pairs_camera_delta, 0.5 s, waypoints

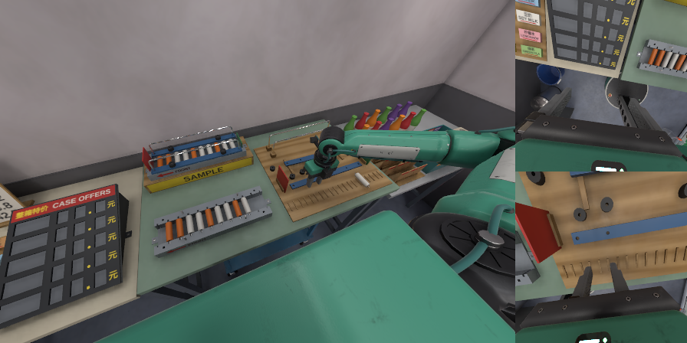R 222 43 679, 0 64 77, 93 -28 24, 34. L -495 159 261, 0 64 77, 93 -29 24, 110. Base. Head -22 50. Camera 1476, 0 -64 -77

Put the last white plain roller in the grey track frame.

R: position x=+197 y=-27 z=+48 rotation rx=+0.1 ry=+0.1 rz=-0.1 | L: position x=+0 y=+0 z=+0 | base forward=+0 left=+0 turn_left=+0.0 | head pan=+0.1 tilt=+0.0
